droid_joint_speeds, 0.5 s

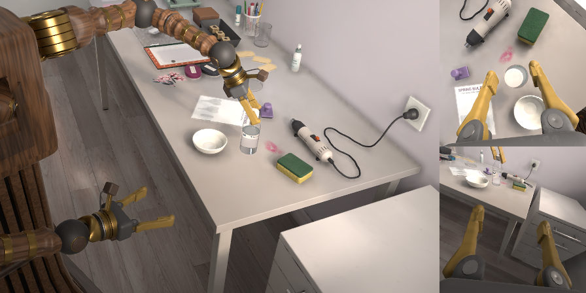R joints 68 7 74 80 56 -11 13, 438 217 99, 13 98 -18, 99 -13 0, 100. L joints 113 103 61 101 62 59 43, 387 657 144, 43 32 -84, 59 -81 0, 60. Torso joints 377. Camera 989 -260 865, -49 62 -62, 74 67 8

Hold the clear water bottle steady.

[0.00, 0.00, 0.00, 0.00, 0.00, 0.00, 0.00, 0.00, 0.00, -0.01, 0.00, -0.02, 0.02, 0.00, -0.01, 0.61, 0.000]
